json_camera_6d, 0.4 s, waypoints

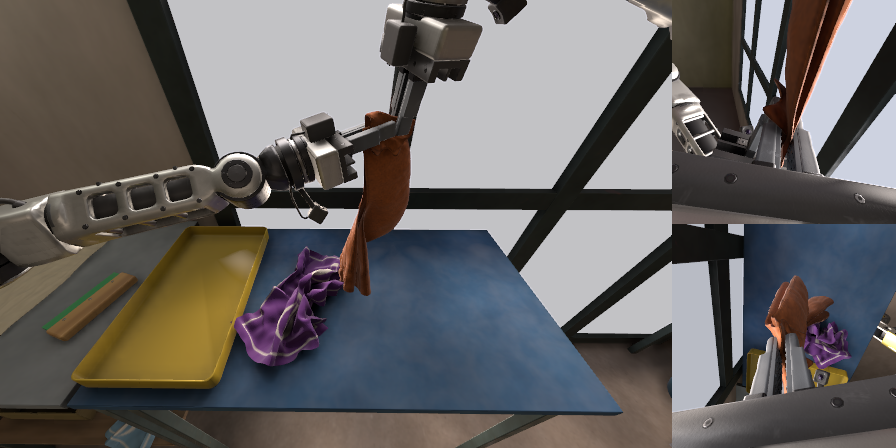R 93 -146 343, -7 64 76, 36 73 -58, 6. L 69 -137 340, 90 -40 17, -39 -58 71, 8. Base. Head 0 39. Camera 481, 0 -78 -63
{"right": {"position": [0.093, -0.146, 0.343], "rotation": [0.932, -0.228, 0.282, 0.355, 0.730, -0.584], "gripper": 0.006}, "left": {"position": [0.069, -0.137, 0.340], "rotation": [0.185, 0.708, 0.681, -0.394, -0.582, 0.712], "gripper": 0.008}, "base": [0.000, 0.000, 0.000], "head": [0.001, 0.682]}

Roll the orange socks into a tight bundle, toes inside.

{"right": {"position": [0.093, -0.146, 0.342], "rotation": [0.927, -0.234, 0.292, 0.366, 0.725, -0.584], "gripper": 0.006}, "left": {"position": [0.068, -0.138, 0.341], "rotation": [0.184, 0.708, 0.681, -0.401, -0.579, 0.710], "gripper": 0.008}, "base": [0.000, 0.000, 0.001], "head": [0.000, 0.681]}
